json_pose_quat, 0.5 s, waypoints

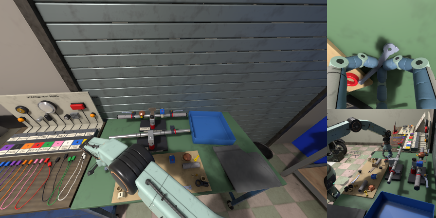R 380 535 5, 4 -8 -100, 84 54 -1, 9, tips 0 -16 133, 8 7 132, -10 7 131. Base. Camera 57 207 740, 77 -2 -64, -3 -100 0
{"arm": {"position": [0.380, 0.535, 0.005], "rotation": [0.040, 0.480, 0.876, -0.027], "gripper": 0.009, "thumb": [0.000, -0.016, 0.133], "index": [0.008, 0.007, 0.132], "middle": [-0.010, 0.007, 0.131]}, "base": [0.000, 0.000, 0.000]}

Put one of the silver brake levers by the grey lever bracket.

{"arm": {"position": [0.388, 0.525, 0.003], "gripper": 0.018, "thumb": [0.000, -0.018, 0.133], "index": [0.014, 0.009, 0.132], "middle": [-0.014, 0.009, 0.132]}}
